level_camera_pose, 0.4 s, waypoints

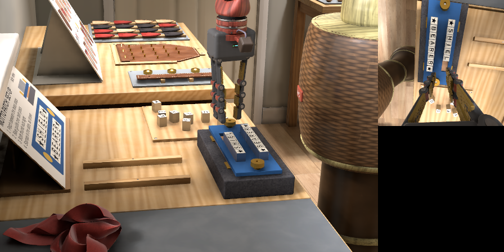R 93 460 1288, 0 100 0, -94 0 -34, 29. Camera 555, 1 36 93, 100 -1 0
R523615572500600500406500466029

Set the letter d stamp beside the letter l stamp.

R522618605500600501429500429029
